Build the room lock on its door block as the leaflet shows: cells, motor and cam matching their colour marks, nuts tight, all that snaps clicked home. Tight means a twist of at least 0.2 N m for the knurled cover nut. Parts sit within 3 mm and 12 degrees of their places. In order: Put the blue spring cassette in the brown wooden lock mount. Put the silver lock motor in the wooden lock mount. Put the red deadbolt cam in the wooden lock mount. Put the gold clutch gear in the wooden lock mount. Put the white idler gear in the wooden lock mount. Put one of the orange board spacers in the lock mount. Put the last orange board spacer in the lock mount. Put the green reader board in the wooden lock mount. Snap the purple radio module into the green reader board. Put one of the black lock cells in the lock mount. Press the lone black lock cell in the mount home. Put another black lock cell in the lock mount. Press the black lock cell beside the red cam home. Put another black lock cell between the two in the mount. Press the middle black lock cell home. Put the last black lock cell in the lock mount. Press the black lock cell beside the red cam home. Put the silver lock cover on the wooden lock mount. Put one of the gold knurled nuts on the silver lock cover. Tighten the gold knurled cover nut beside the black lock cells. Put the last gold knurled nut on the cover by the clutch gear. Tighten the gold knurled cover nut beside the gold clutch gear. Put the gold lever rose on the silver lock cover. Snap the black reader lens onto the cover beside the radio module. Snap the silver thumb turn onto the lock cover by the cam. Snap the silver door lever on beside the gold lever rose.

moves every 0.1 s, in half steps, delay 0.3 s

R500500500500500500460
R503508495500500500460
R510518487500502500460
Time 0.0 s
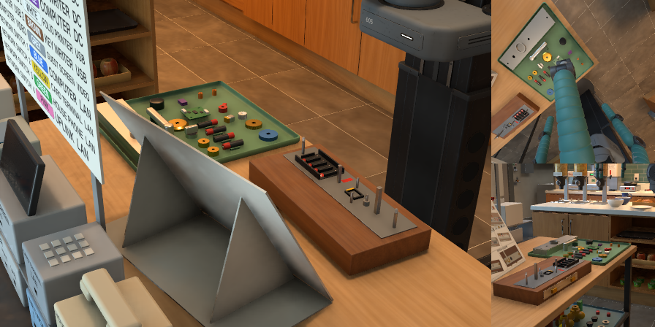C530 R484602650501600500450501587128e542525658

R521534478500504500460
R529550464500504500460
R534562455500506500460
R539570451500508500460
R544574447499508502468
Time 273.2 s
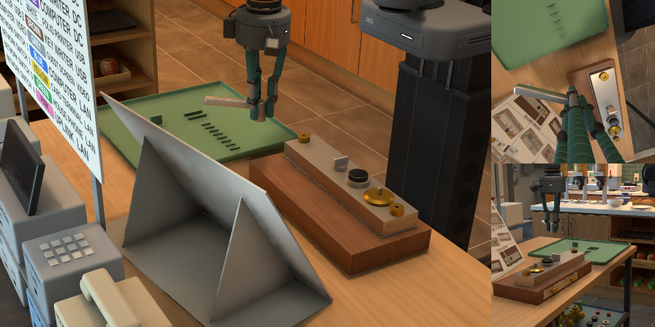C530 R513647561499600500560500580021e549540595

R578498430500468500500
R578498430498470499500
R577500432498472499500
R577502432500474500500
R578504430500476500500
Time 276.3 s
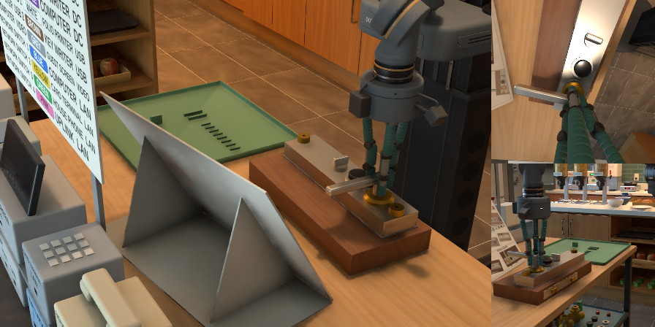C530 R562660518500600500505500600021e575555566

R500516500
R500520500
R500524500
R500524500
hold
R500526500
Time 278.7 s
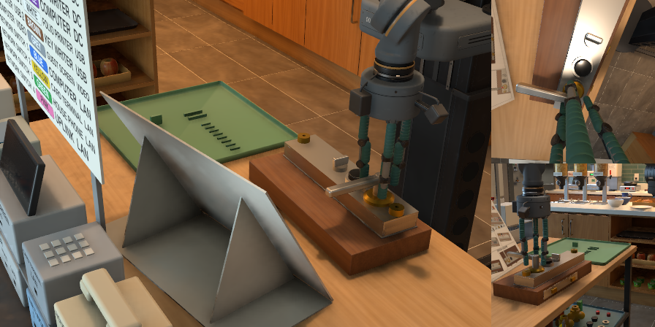C530 R562659517500600500505500600049e575554566

R499476502
R501452503
R502426504
R504412517
R508410537
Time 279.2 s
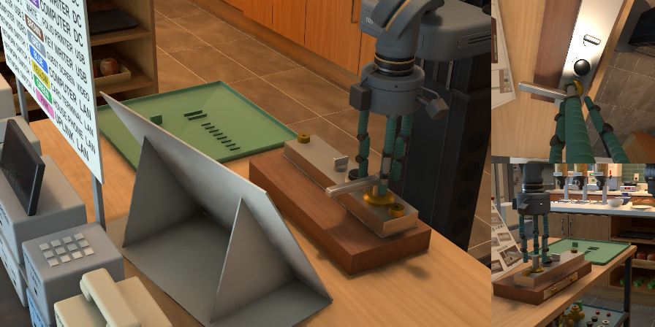C530 R562656518500600500505500600049e576553567

R513422555
R517444564502500501500
R516468559
R512482542
R506492525
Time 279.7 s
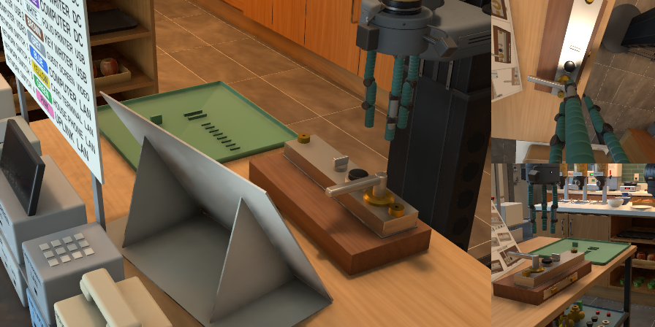C530 R564633526500600499505501600049e579540579

R503498511
hold
hold
R499500502
R499500502
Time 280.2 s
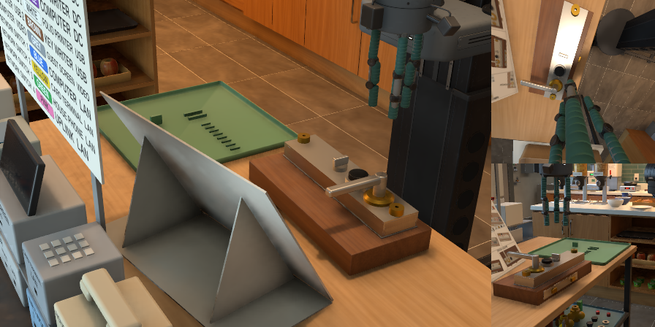C530 R567630534500600499505501600049e582533587

hold
hold
hold
hold
hold
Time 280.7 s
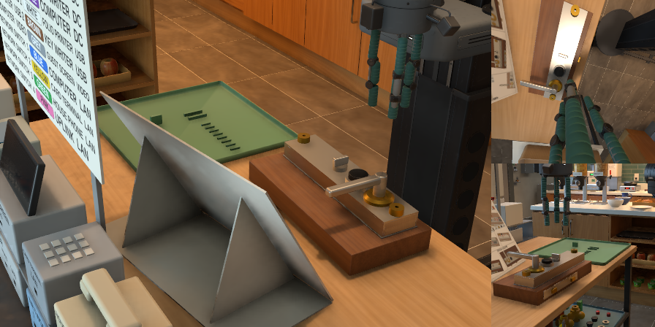C530 R567630535500600500505500600049e581533587

hold
hold
hold
hold
hold
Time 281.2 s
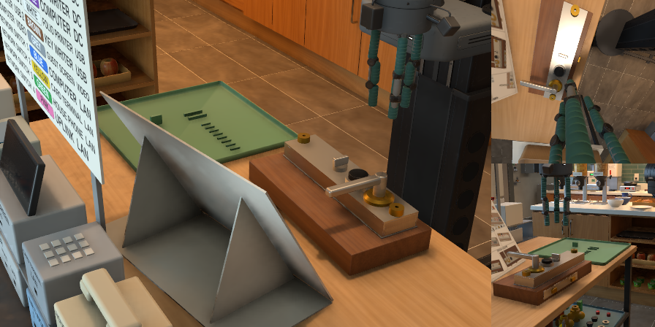C530 R567630535500600500505500600049e581533587

done
